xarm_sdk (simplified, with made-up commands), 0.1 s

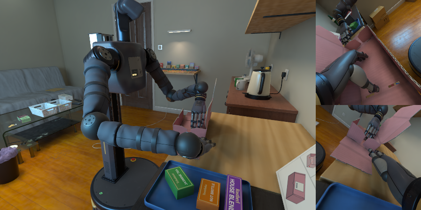R 531 -242 745, 2 28 -96, 7 96 28, 30, tips 55 104 74, 27 143 97, 4 153 101, -18 145 98, -40 123 86. L 459 51 765, 1 -3 -100, -8 100 -3, 96, tips 16 12 122, 21 -106 124, 4 -106 125, -12 -107 121, -28 -105 102. Base. Camera 631 -799 1154, -41 86 -31, 91 43 -1
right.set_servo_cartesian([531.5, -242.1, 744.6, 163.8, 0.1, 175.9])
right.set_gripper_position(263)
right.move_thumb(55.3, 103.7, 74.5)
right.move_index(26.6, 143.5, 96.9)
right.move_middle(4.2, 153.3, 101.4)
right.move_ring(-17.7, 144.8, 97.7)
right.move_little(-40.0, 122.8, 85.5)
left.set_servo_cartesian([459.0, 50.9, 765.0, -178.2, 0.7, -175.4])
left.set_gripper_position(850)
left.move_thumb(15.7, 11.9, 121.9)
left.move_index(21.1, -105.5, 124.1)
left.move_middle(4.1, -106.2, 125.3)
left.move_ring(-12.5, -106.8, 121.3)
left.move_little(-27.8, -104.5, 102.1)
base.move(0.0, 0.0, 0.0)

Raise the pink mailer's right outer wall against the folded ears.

right.set_servo_cartesian([472.0, -252.4, 742.3, 165.4, -0.1, 167.4])
right.set_gripper_position(262)
right.move_thumb(55.4, 103.6, 74.5)
right.move_index(27.2, 144.3, 96.9)
right.move_middle(4.0, 153.0, 102.3)
right.move_ring(-17.5, 144.7, 98.0)
right.move_little(-40.0, 122.8, 85.6)
left.set_servo_cartesian([458.6, 52.8, 753.9, -178.5, 0.1, -175.0])
left.set_gripper_position(775)
left.move_thumb(15.9, 6.8, 122.9)
left.move_index(20.8, -106.4, 124.0)
left.move_middle(2.8, -100.3, 126.8)
left.move_ring(-12.3, -107.2, 121.2)
left.move_little(-27.8, -104.7, 102.1)
